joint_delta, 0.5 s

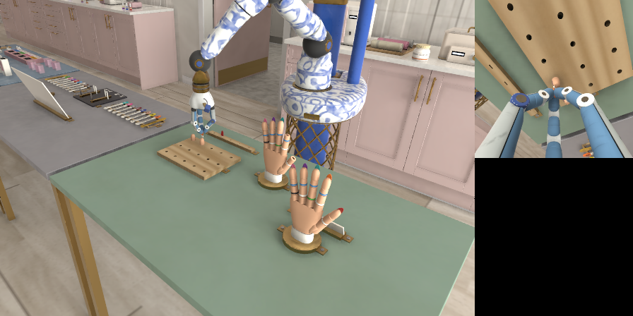R joints 24 48 -26 100 32 40 13, 405 -331 74, 0 0 -100, 16 -99 0, 0, tips 0 -8 146, 7 4 146, -7 4 146. Torso joints 593. Base. Camera 1477 210 622, -82 -31 -49, -36 93 2

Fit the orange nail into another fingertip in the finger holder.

R508497511509500485476499t500508496i489492493m510496494 B500500500
